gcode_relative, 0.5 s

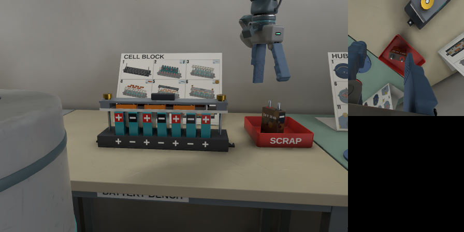R 429 -618 993, 0 0 -100, 96 27 0, 83. Base. Camera -311 -275 1079, 96 -11 -25, -12 -99 -1

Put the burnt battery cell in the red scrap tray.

G91 G1 X0.2 Y0.3 Z-1.7
